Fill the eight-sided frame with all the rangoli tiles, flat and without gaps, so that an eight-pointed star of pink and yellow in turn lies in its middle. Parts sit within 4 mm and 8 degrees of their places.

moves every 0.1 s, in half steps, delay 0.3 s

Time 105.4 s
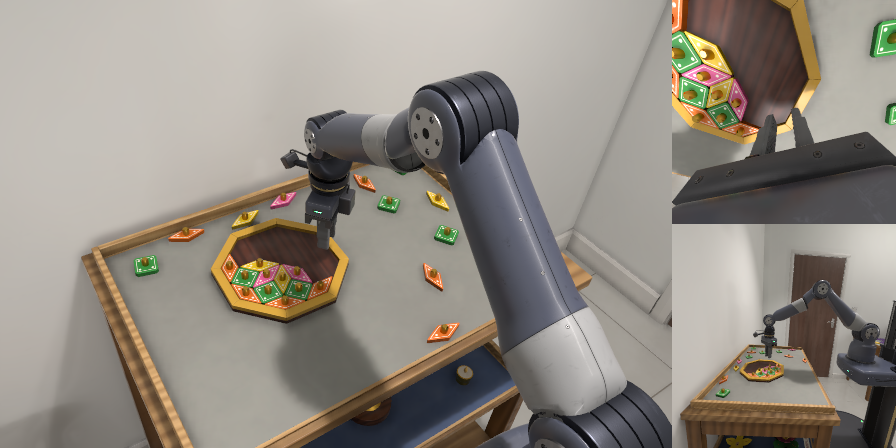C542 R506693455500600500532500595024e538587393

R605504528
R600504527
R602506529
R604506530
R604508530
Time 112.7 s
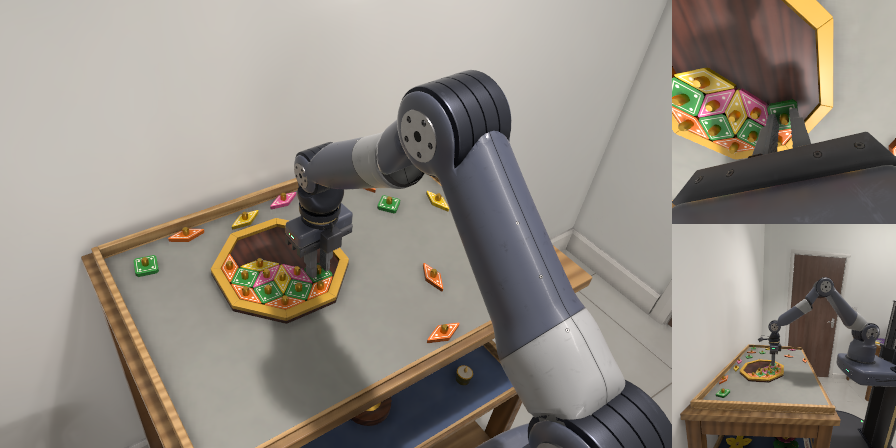C542 R499700442500600500581501559020e534585389

R497456500502500501505
R472462501505498504500
R440480502509496507500
R418490505513496510500
R405492505513496510500
R401494504513494510500
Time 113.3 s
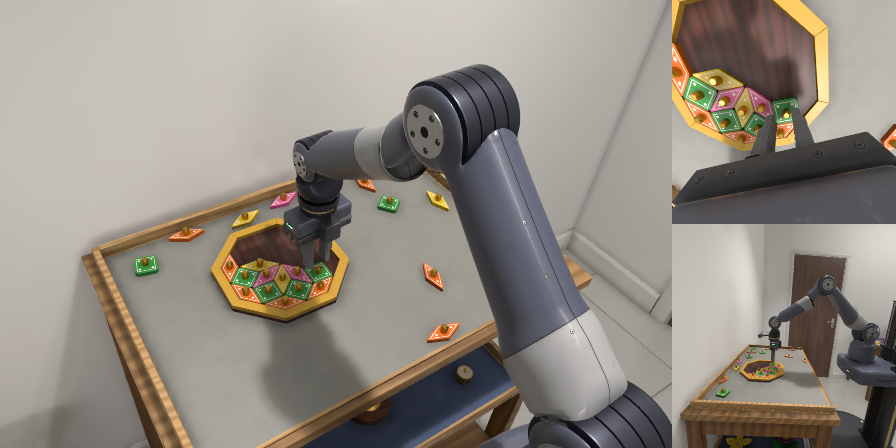C542 R495693442498600502580501560025e533583386

R399496506514494511500
R399496506515496514500
R398498504513496513500
R399500506513494513500
R398502507513494513500
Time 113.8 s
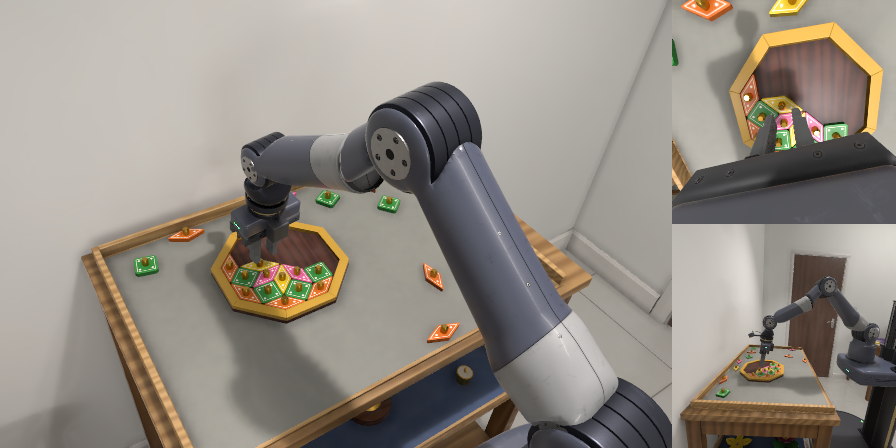C542 R469692444488598514577500564025e522589384

R399502506513494513500
R399504506513494513500
R399506506513494513500
R405508505513496513500
R421508504511496511500
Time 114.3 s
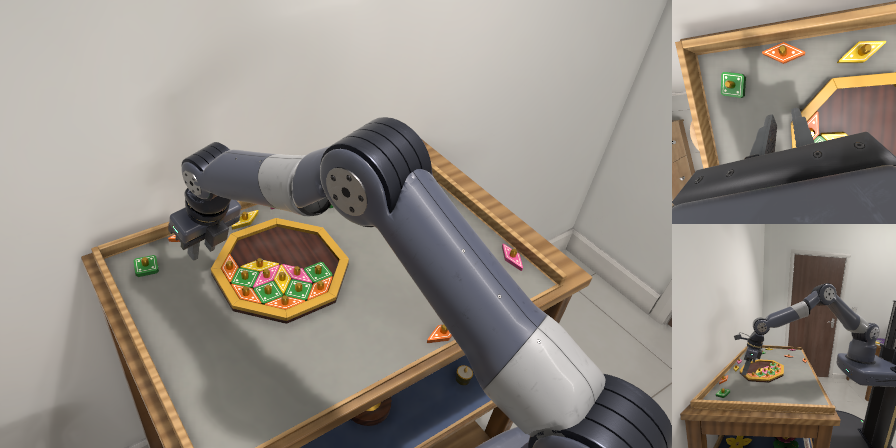C542 R441693446477594524574501567025e511601382

R442508503510496510500
R470504502507498508500
hold
R503496500
hold
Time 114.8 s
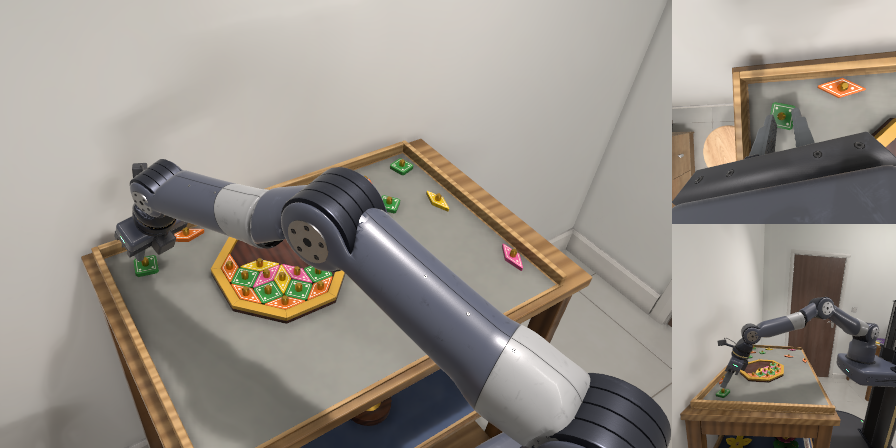C542 R419696447467589532571501570025e503615381

R503500500
R502516501
R502530501
R503524500
R503510500
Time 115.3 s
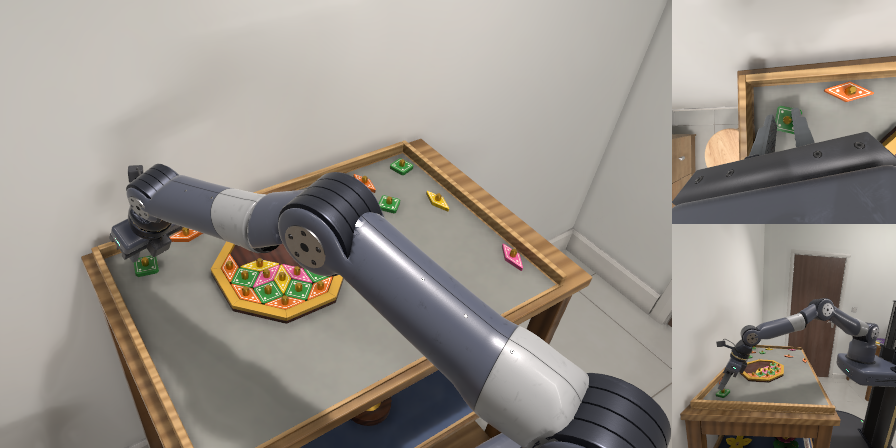C542 R419697447467588533571501570025e503615381

R503500500
hold
R503498500500500500483
hold
hold
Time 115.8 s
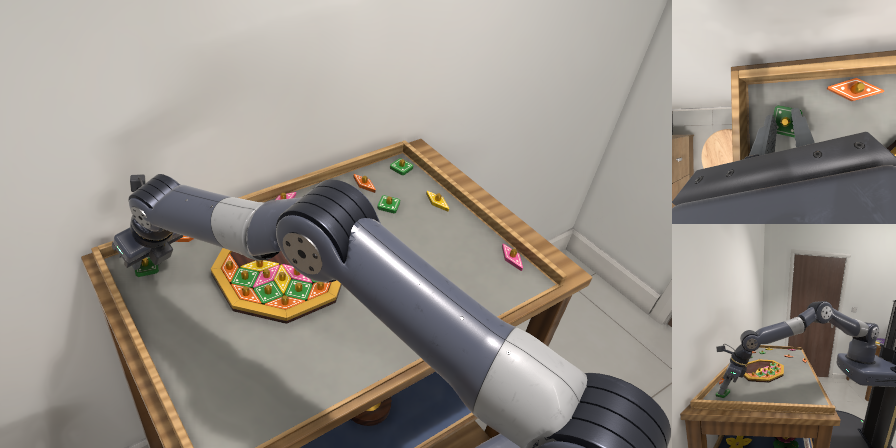C542 R419701447467588533571501570025e502618382

hold
R503492500
R503468500
R507444501500498500500
R532450502500494500500
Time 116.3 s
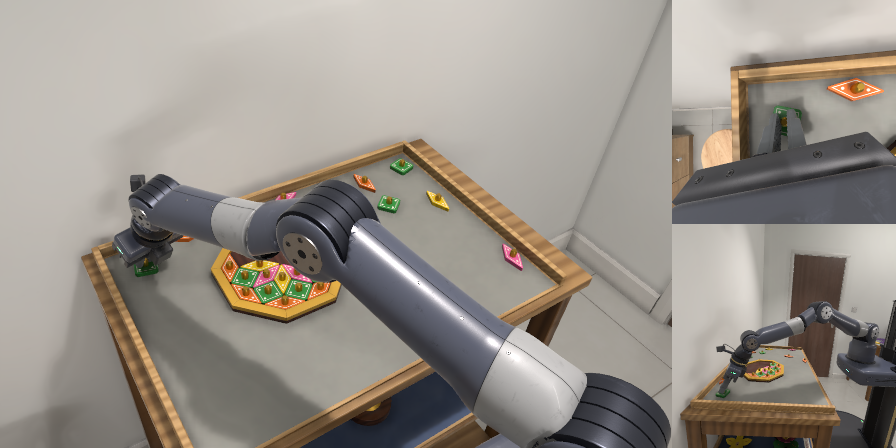C542 R419701447467588533571501570012e502618382

R559468505500492500500
R581480507500490500500
R592484508500488500500
R598490510500488500500
R598496510498490499500
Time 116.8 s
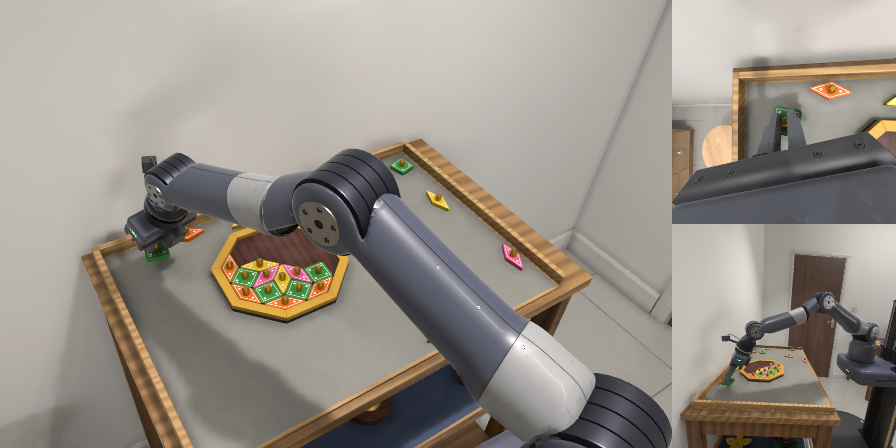C542 R427691448465588531568501573012e507606381

R598502510500490500500
R594506510500488500500
R581510507500488500500
R559510505500492500500
R532508502500496500500
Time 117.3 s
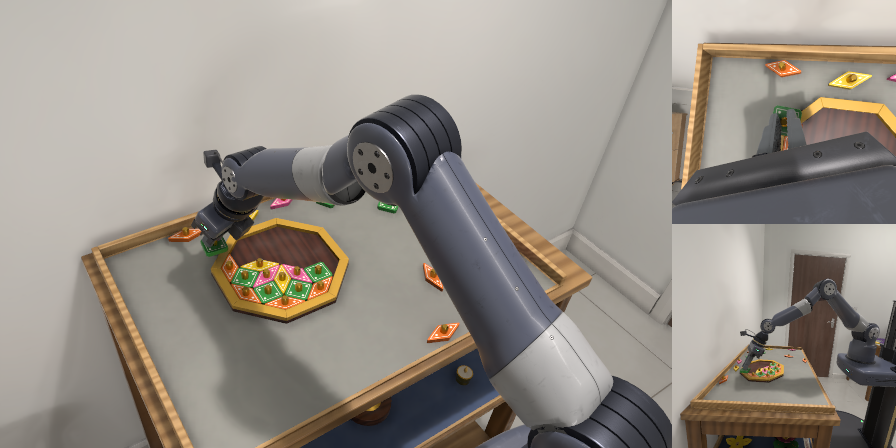C542 R453690451462588528560501580012e521590384

R512500501
hold
R501498498
R501500498
R503512500500498500500
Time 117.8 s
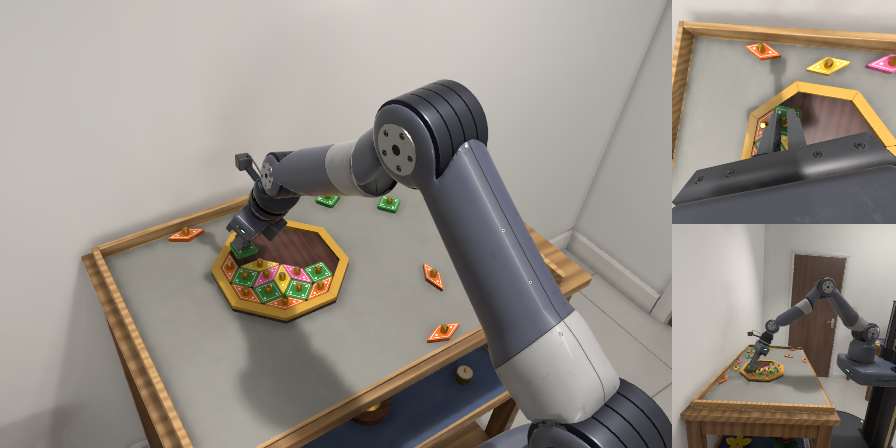C542 R464692452460588526555501583012e528587386

R502522501
R502522501
R501516498
R502514497
R501512496
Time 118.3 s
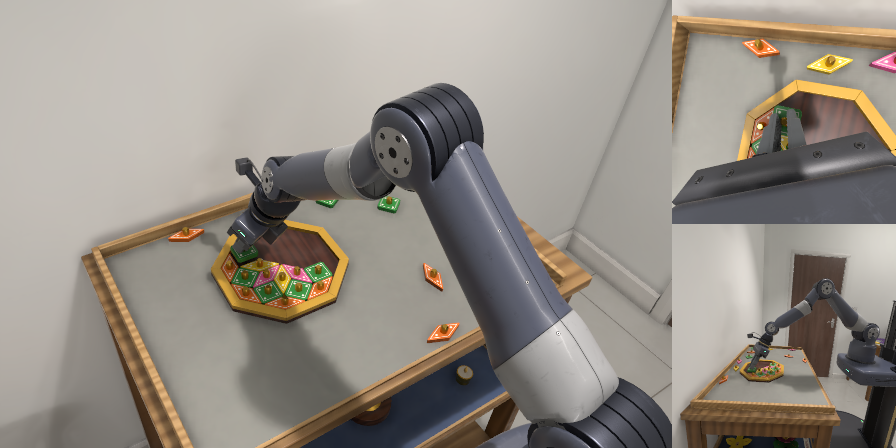C542 R464696453460588525555501584012e527589388

hold
R502500497
hold
R503498500500502500500
hold
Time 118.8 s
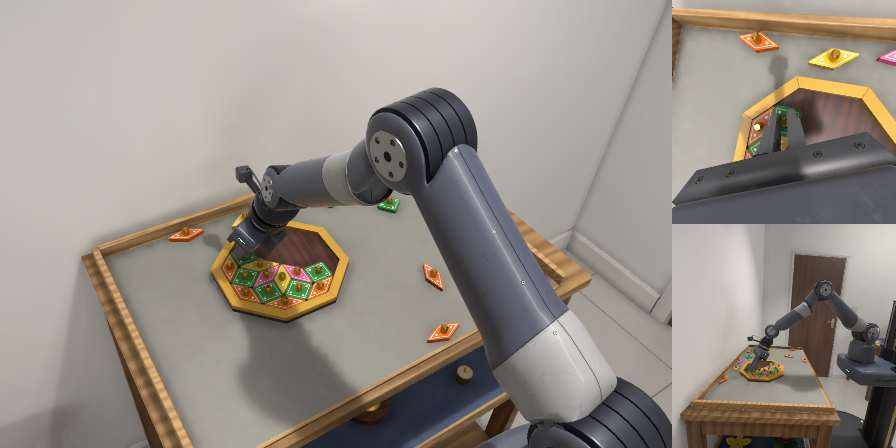C542 R464699452460588525555501584012e526590388

R501498498500500500500
R501500498500500500510
R501500498500500500508
hold
hold
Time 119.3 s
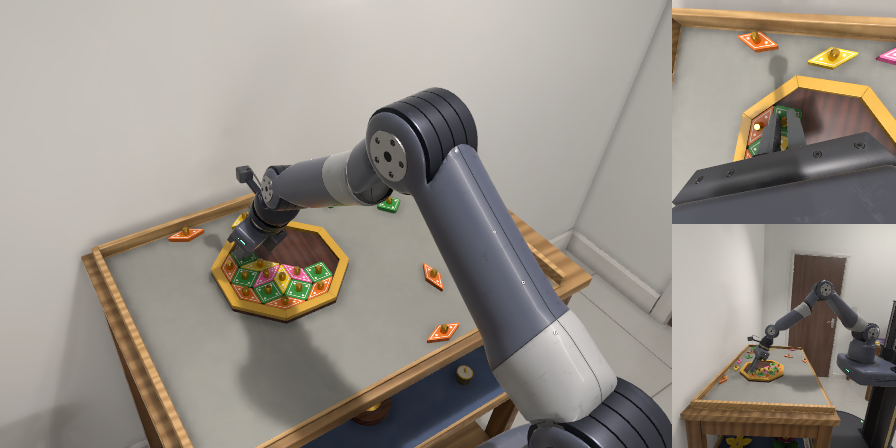C542 R464699452460588526555501583017e526590388

R503494500
R503474500
R502456504500502500504
R500458523500510497500
R497476546495518494500
R497492566493522492500
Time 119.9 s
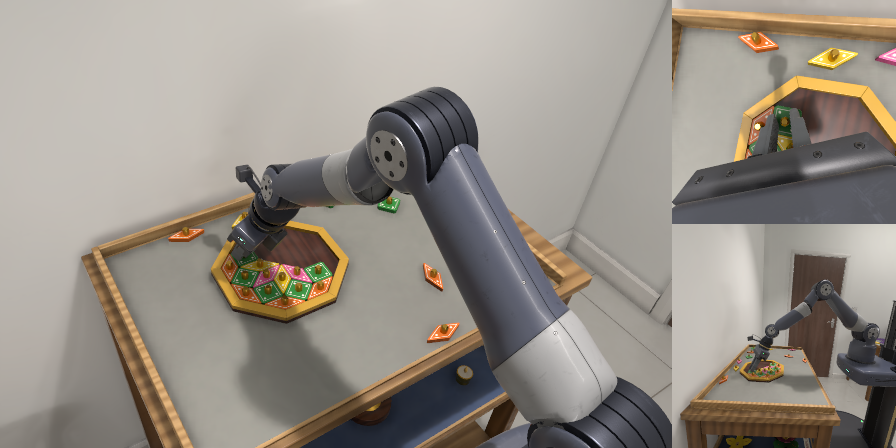C542 R464696452461588526556501583020e527588387

R497500576493526492500
R495508582495526494500
R494512579495526494500
R497516566494524495500
R499516547495520496500
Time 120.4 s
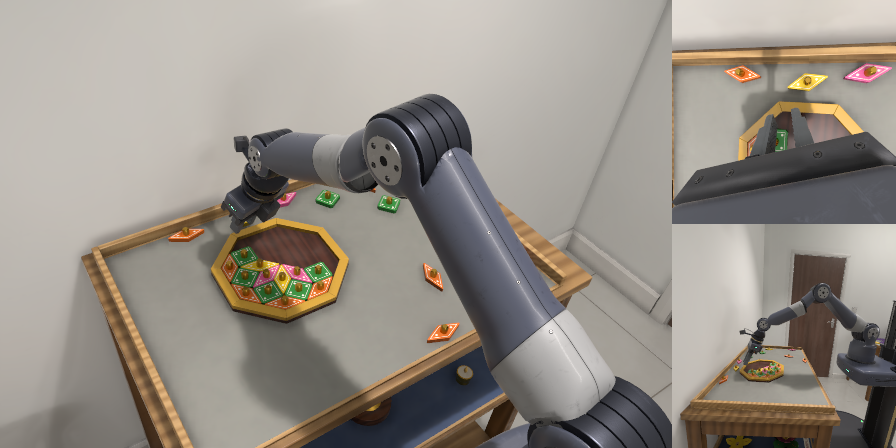C542 R462692468471592527570501571024e524600394

R500510526497512498500
hold
hold
hold
R500516500
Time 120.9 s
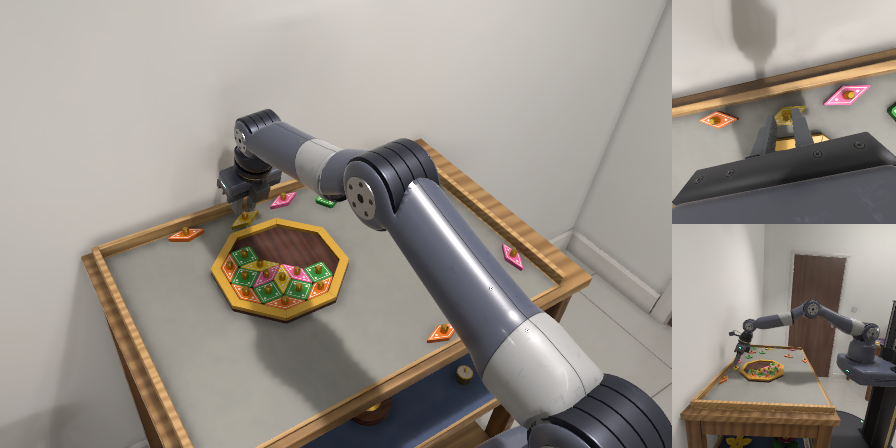C542 R461696481480594527581501559024e522615400

R500530500
R501526498
R501510498
hold
hold
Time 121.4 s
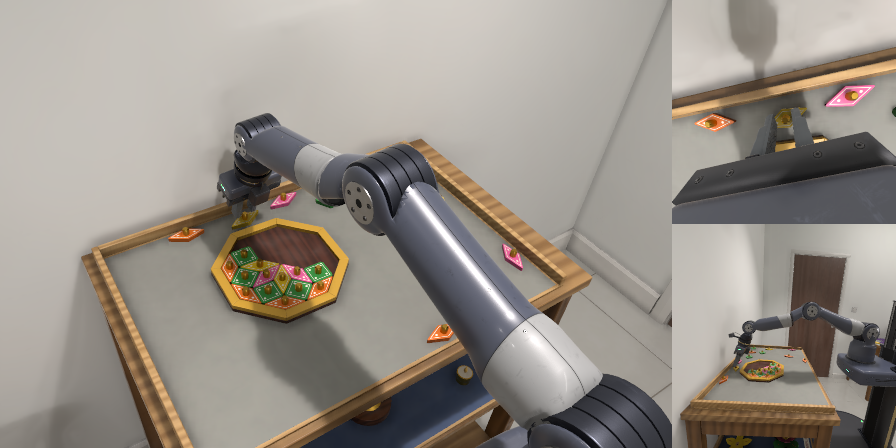C542 R461700481480594527581501559024e521618400

R503498500500500500484
hold
hold
R501498498
R501494498
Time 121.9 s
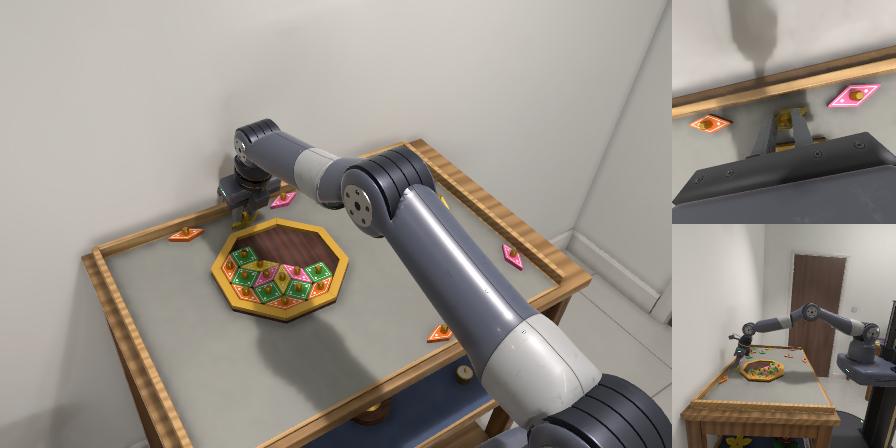C542 R461701481479594527581501559019e521618400

R501468498
R505444496502502501500
R518450483500512500500
R533472467500522500500
R544482453500530500500
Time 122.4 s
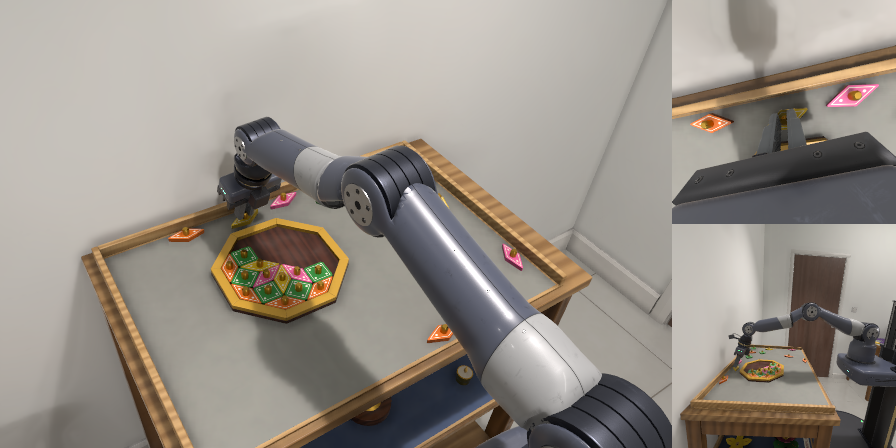C542 R461697481479594527581501559012e522614399

R553484445500532500500
R555488442498532499500
R555492442498532499500
R556498445500534500500
R556500445500532500500
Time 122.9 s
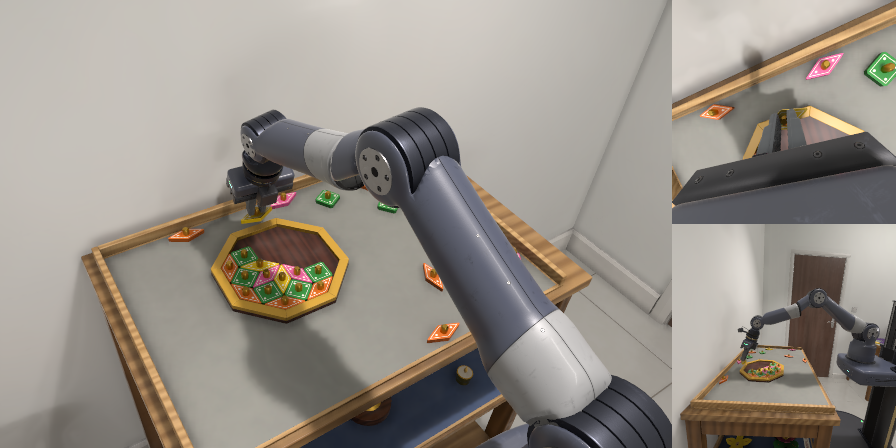C542 R470691472485594531591501541012e525598393

R556504445500532500500
R553506445500532500500
R546510454498530499500
R534510466500526500500
R519508482500516500500
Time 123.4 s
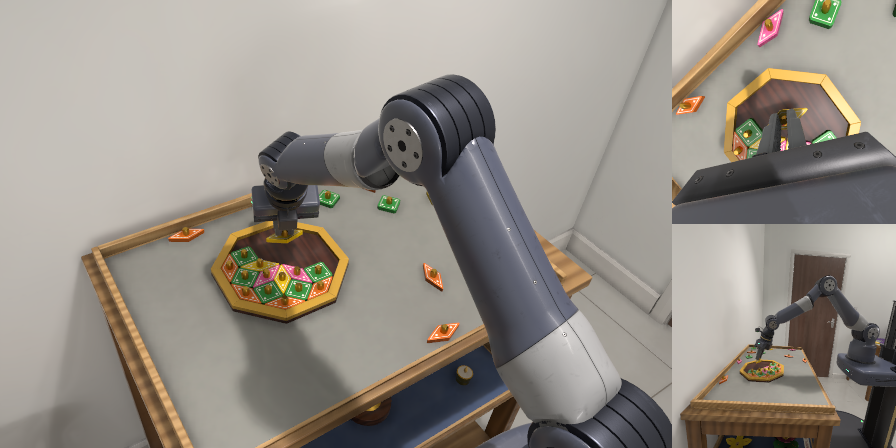C542 R486691455496594534600501509012e530582383

hold
hold
hold
R503510500500502500500
R503522502
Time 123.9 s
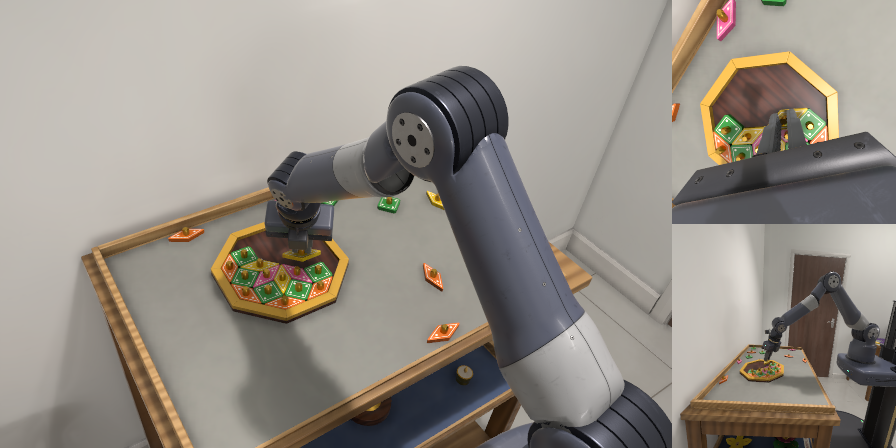C542 R492693449502594534600500493012e530580381

R503524502
R502518501
R500514497
R501512496
hold
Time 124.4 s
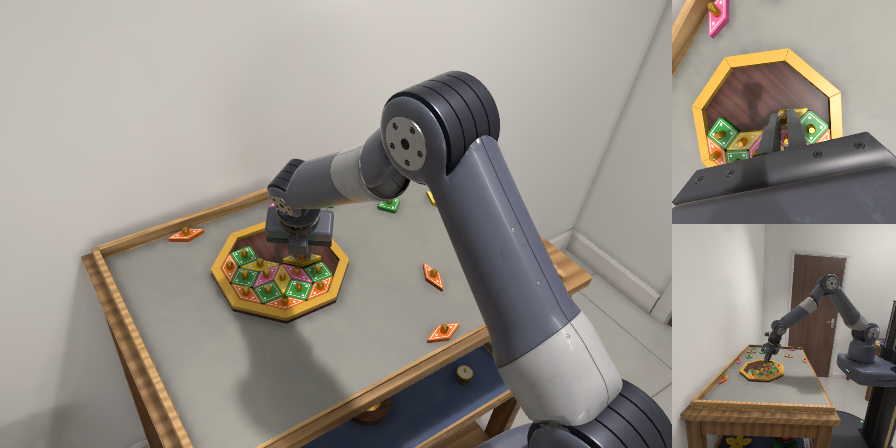C542 R492697450502594534600500492012e529582383

hold
hold
R501500498500500500510
R501500498500500500508
R501498498
hold
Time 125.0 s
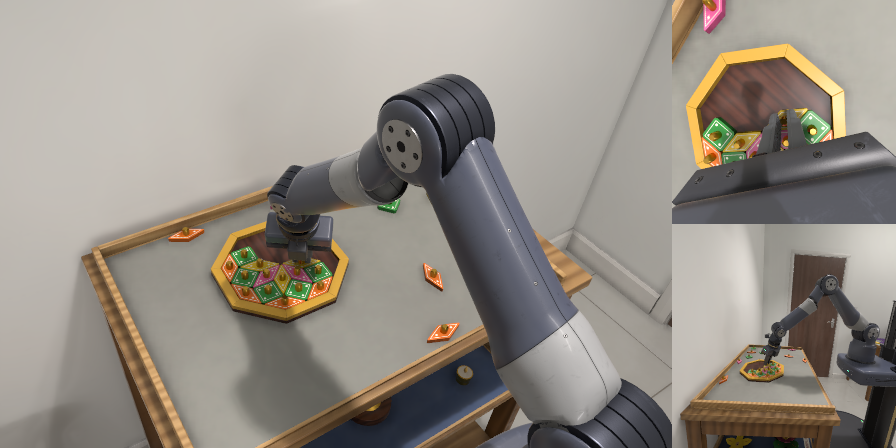C542 R492699449503594534600500492015e528584384

R501486498
R503464500
R518458499497502500504
R546470503494504501500
R575488505492506501500
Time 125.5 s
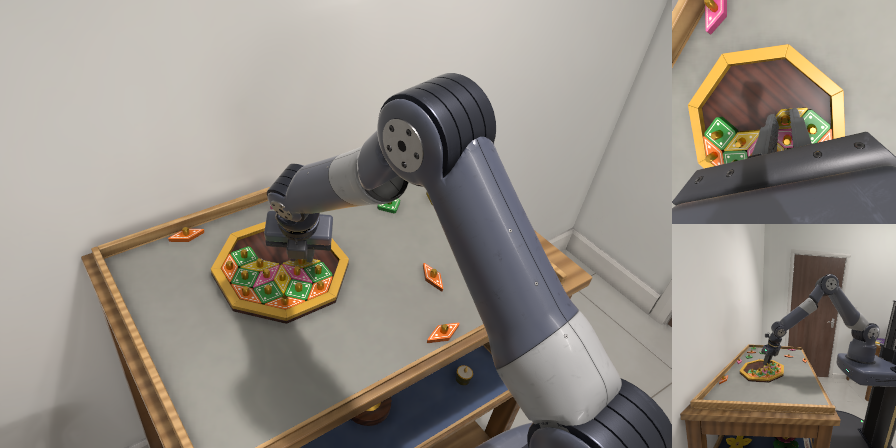C542 R492696449503594534600500492020e529582382

R592494508492506501500
R602496509492506501500
R603496507490506503500
R603498507490506503500
R602500509490506500500
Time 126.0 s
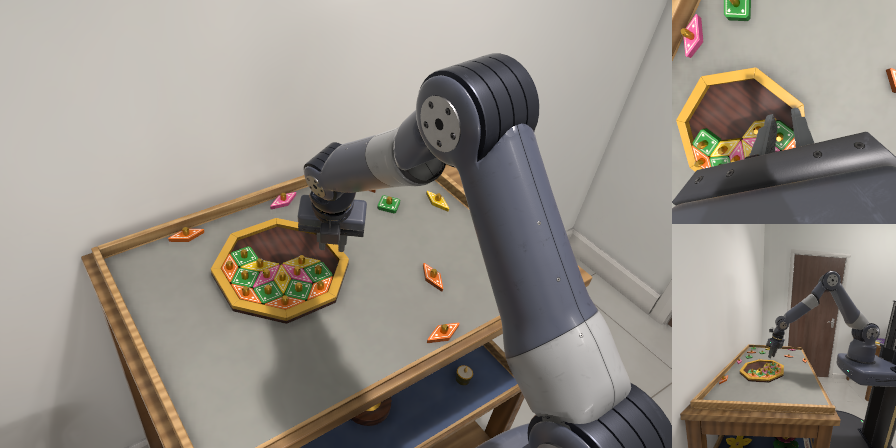C542 R508692451503596528599500488024e538577383

R603500507490506500500
R602500509492506501500
R602502509492506501500
R603504507490506500500
R601504507490506500500
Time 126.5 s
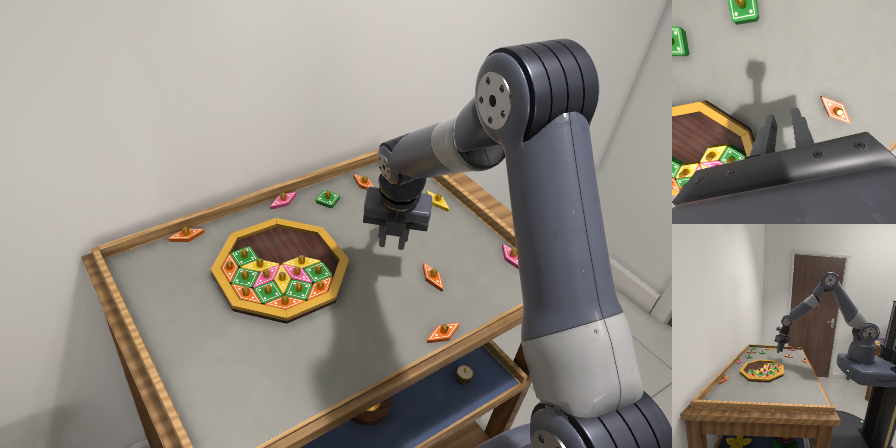C542 R536692453502598519599501483024e552573386

R602504509490506503500
R602506509490506503500
R603506507492506501500
R601508507492506501500
R602510509492506501500
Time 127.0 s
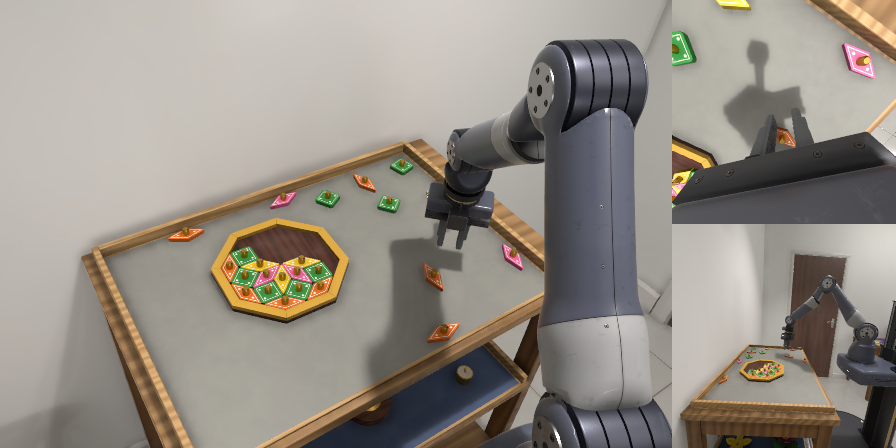C542 R566693456501600509597501477024e569575391

R592510506492506501500
R573510504492506501500
R546508503494504501500
hold
R503498500
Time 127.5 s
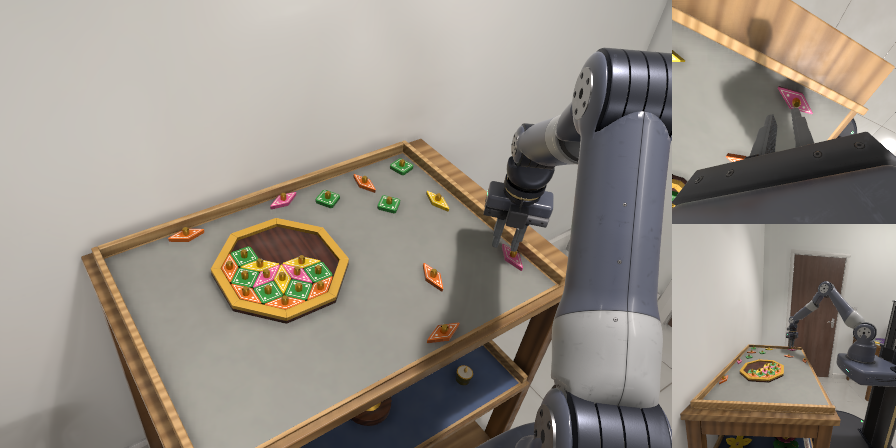C542 R591696458499600501596501472024e583580396

hold
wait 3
R497500498
hold
hold
hold
